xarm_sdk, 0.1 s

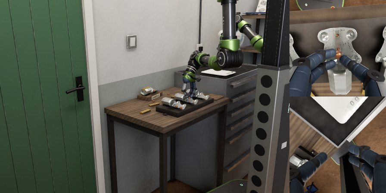R 409 -197 285, 0 0 -100, -52 -85 0, 39, tips 0 -29 145, 12 28 146, -12 28 146. L 338 209 77, 0 0 -100, -4 100 0, 6, tips 0 12 145, 12 -12 146, -12 -11 146. Base. Camera -891 1354 558, 80 -53 -28, -56 -83 -2
right.set_servo_cartesian([409.1, -196.7, 284.7, -179.9, 0.2, -31.6])
right.set_gripper_position(264)
right.move_thumb(0.0, -28.5, 145.2)
right.move_index(11.5, 27.7, 146.4)
right.move_middle(-11.5, 27.9, 146.4)
left.set_servo_cartesian([338.1, 209.2, 76.9, 179.9, -0.1, -177.5])
left.set_gripper_position(40)
left.move_thumb(0.0, 12.0, 144.9)
left.move_index(11.5, -11.6, 146.4)
left.move_middle(-11.5, -10.5, 145.6)
base.move(0.0, 0.0, 0.0)

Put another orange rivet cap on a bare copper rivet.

right.set_servo_cartesian([408.9, -196.7, 284.7, -179.9, 0.2, -31.6])
right.move_thumb(0.0, -28.7, 145.2)
right.move_index(11.5, 27.0, 146.5)
right.move_middle(-11.5, 26.9, 146.5)
left.set_servo_cartesian([338.1, 209.3, 75.0, 180.0, -0.1, -177.5])
left.set_gripper_position(23)
left.move_thumb(0.0, 10.6, 144.4)
left.move_index(11.5, -9.3, 145.6)
left.move_middle(-11.5, -10.9, 145.4)
base.move(0.0, -0.1, 0.0)
